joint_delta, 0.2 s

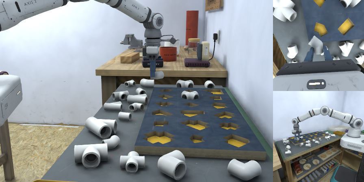R joints -31 65 50 0 65 48, 683 380 111, 0 0 -100, -30 -96 0, 33. Torso joints 550. Base. Camera 404 -880 349, 16 96 -24, 99 -16 -1

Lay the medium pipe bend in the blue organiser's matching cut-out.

R525527456498515311467 B500500500
